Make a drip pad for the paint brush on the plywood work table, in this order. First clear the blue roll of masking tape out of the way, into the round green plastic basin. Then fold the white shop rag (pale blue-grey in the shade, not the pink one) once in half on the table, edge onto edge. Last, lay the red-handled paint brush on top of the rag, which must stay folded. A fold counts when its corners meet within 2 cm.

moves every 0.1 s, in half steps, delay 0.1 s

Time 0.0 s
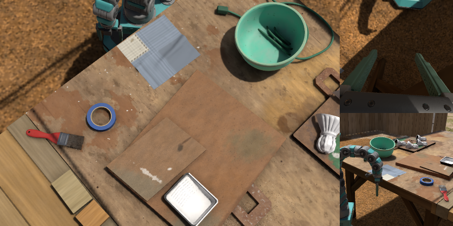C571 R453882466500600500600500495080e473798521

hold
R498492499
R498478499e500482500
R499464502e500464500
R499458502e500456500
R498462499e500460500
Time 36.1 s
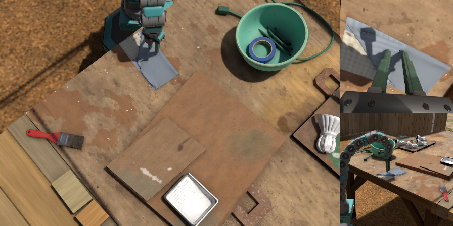C571 R501856440504600498585496447023e492788501

R498514504
hold
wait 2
R499502502500500500490
R499502502500500500490
R499502502500500500490
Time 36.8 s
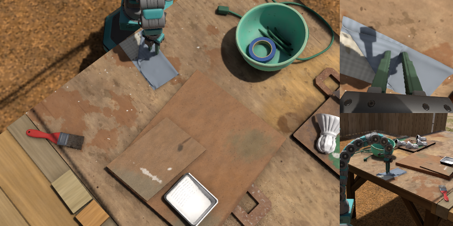C571 R501858441503600498585496447023e492788502

hold
hold
hold
R497502501501500498493
R496502503501500498493
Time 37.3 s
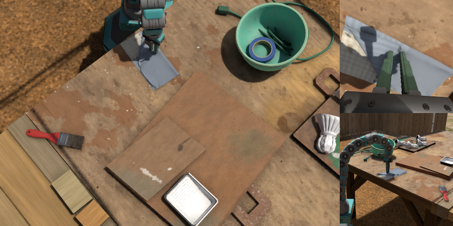C571 R501858441503600498585496447013e493788502

R494502504500500500493
R490502506
R487502507
R490502506500500500495
hold
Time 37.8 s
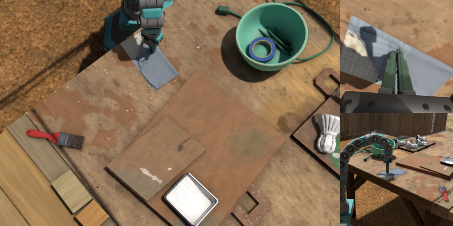C571 R499858441503600498585496447003e492788503

hold
hold
R492488503499490493500
R483472503498478486500
R477460502495472479500
R474458503493468479500
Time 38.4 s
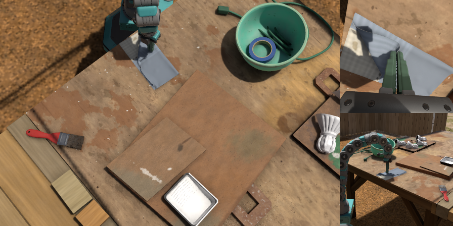C571 R497854442510599497589489456002e483786504

R464464504489466477500
R457474505487466478500
R450484506486466479500
R450492506486466479500
R447504507486466479500
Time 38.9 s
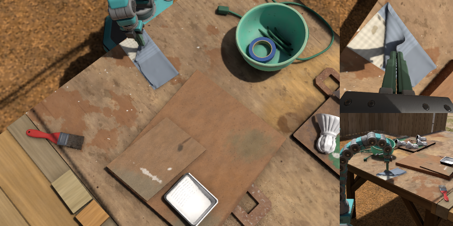C571 R487847443531595493594469485002e465786507

R447516507486466479500
R453526505486468479500
R462532505486470479500
R473532504487474482500
R480526504490480488518
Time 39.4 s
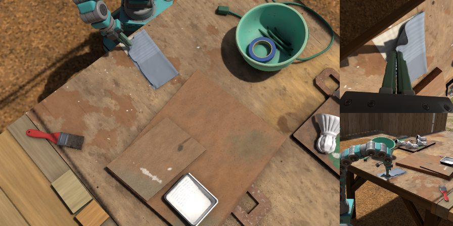C571 R475852444552585494585450519002e443795508

R490514502494490495500
hold
hold
hold
hold
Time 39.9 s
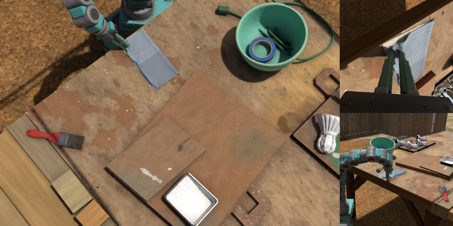C571 R472855444557582494579446529015e438799508

hold
hold
R488480501496502503500
R477456502491502509500
R474436498480502526500
R475432487470498541506
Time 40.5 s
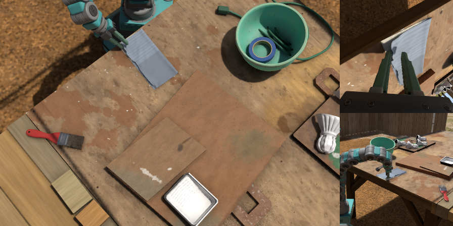C571 R469851444555583491581450530020e439797509

R469454464464484545500
R458484441464468540511
R451500428467460539500
R450502426469458540508
R448502425470458543500
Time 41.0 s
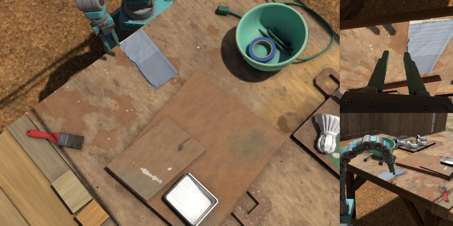C571 R458841430524592470581499559035e451789509

R446502424472458547505
R445502426476458548500
R446502424479460550506
R446502424483460552500
R446500424485462553505
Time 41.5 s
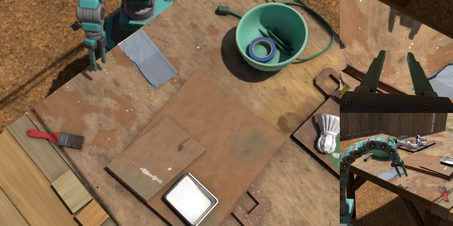C571 R444842410499589455543542580048e456791499

R443500422488464555500
R443502422492464556506
R443500422495466560500
R442496424498470562506
R442500424504472560500
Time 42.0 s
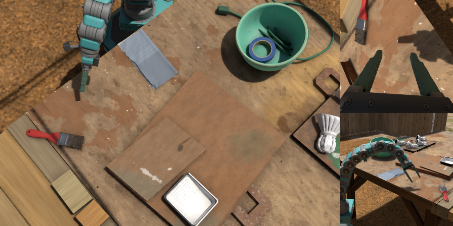C571 R430841388472578444487555583063e462796485

R439500420508474560506
R438498422512476562500
R439500420513478563505
R438502418516482562500
R433510415519488556500
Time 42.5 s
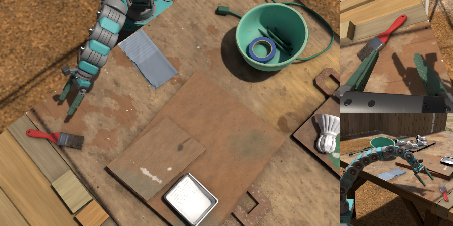C571 R416841369448563442447529580075e467804469

R433520415508494542500
R435534420498498526500
R445532441495500515500
R462524461494502508500
R478510482
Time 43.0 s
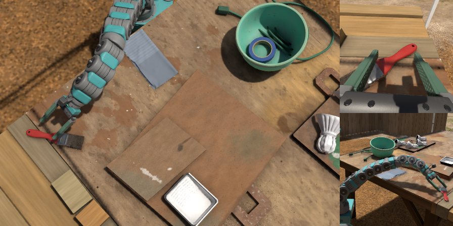C571 R400847347433547443437504578075e465824445

R491506496499500502500
hold
hold
R482506500500502500504
R469512500501506498505
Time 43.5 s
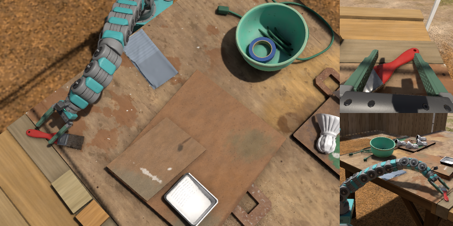C571 R397848345431545443438504578075e463828442

R470518501501506498500
R483520503500506500500
R492522503500506500500
R496522503502504501500
R498514504
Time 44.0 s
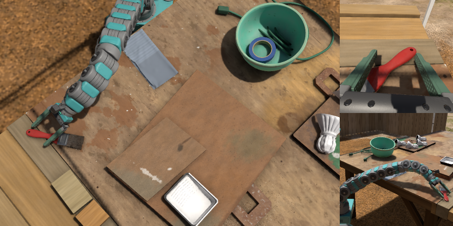C571 R392854345429546447442504581080e461832439

hold
R499496502
R499496502498502499488
hold
R500498500500500500500
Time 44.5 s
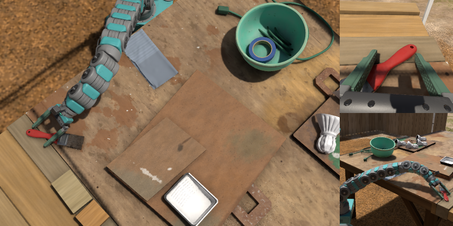C571 R392855345428546448443503582080e461832439

hold
R499500502
hold
R501498503500500500488
hold
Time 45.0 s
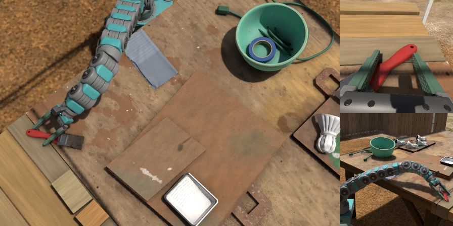C571 R392856345428546448443503582068e461832439

R501498503500500500486
R504500504
R506500505500500500488
R508500506
R508500506500500500490
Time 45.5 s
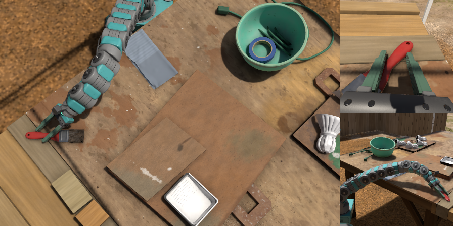C571 R393855345428546448443503582037e462832440

R506498505500500500490
hold
R500498504
R500498504500500500474
hold
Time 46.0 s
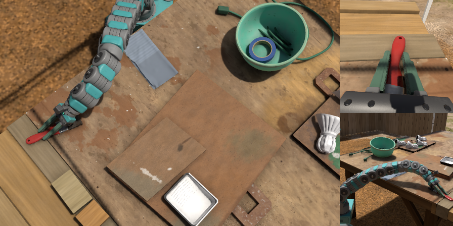C571 R394856346428546448443503582026e463830441

hold
hold
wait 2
R507478517
R517458533500498500500
R536450545501490498500
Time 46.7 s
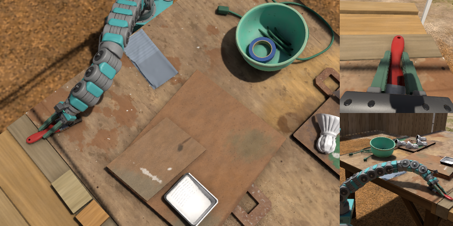C571 R395853348428545448443503582024e463828442

R555458547502482496500
R568462547502476496500
R579472548503470495500
R588478548504466496500
R598482554504462496500
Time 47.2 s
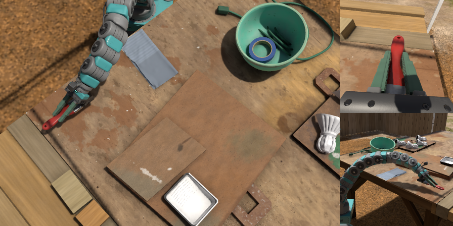C571 R415843363443547433425503566024e468806470

R607484558504458497500
R608488565502454496500
R610494571503454495500
R609498572504454497500
R609500572503454499500
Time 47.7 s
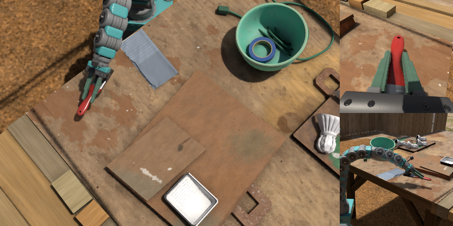C571 R441841379470549418407503536023e467797494

R611502573502454496500
R610500575502454496500
R608500574501454498500
R607500576500454500500e429534561
R608502579500456500500e427544548
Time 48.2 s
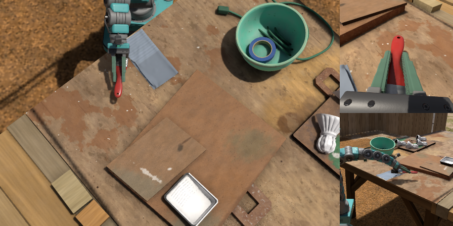C571 R470841400506548413400503495023e455798518

R607504576499456497500e424558531
R601516571499460497500e441558520
R590530565498466499500
R569530550500474500500
R547524535501482498500
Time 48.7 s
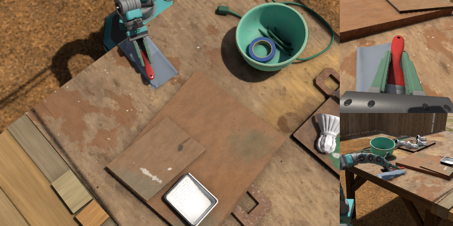C571 R497845420535546418408503462023e442810529

R521512517
R506504505500496500500
hold
hold
hold
